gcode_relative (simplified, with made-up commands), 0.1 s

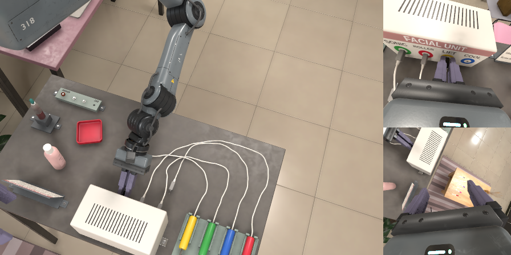R 344 -396 1025, 47 14 -87, 78 -53 34, 94. L 406 -156 765, 27 -74 -61, -94 -35 0, 11. Base. Camera 772 -317 1833, -29 37 -88, 77 64 2

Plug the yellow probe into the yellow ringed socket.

T2 G91 G1 X0.0 Y0.0 Z0.0 A0.0 B0.0 C0.0 S24.6
